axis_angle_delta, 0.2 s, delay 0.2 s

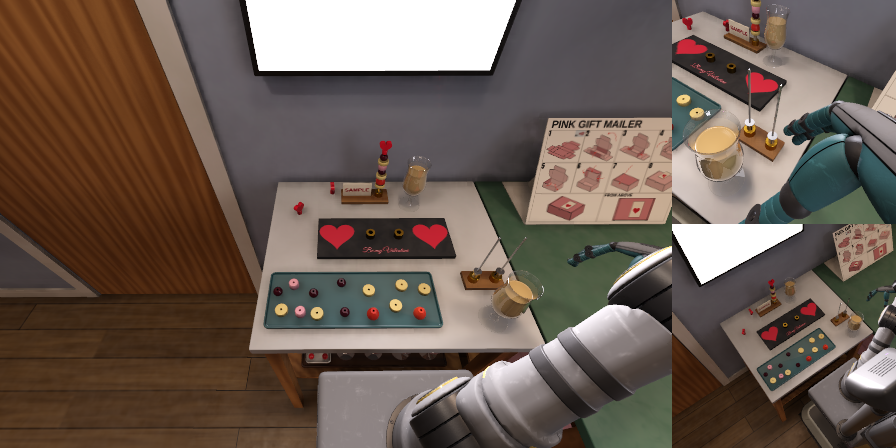R 290 -317 212, -23 49 -84, 97 12 -20, 81, tips 13 -10 103, 18 89 104, 3 90 105. Base. Head -1 50. Camera 17 156 696, 65 -1 -76, -1 -100 0

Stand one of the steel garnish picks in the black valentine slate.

position: 0.9 0.0 -3.1; rotation: 0.81 -0.54 -0.24 17.4; thumb: 0.0 0.0 0.0; index: 0.0 0.0 0.0
base: 0.0 0.0 0.0
